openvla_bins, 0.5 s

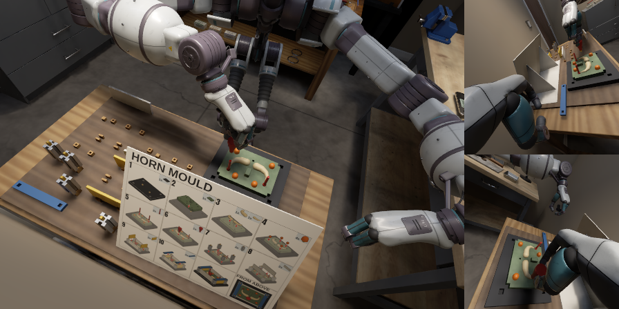R 5 -42 679, -11 57 81, 70 62 -34, 15, tips 21 33 153, 23 81 155, 9 56 79. L 299 201 565, -26 54 80, 96 6 27, 8, tips 24 -38 133, 26 -79 135, 9 -54 93. Base. Camera 1494, 13 -55 -82

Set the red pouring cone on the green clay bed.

177 146 154 129 129 128 1 128 128 128 128 128 128 128 128 128 128 128 128 128 128 128 18 128 128 128 128 128 128 128 128 128 128 128 128
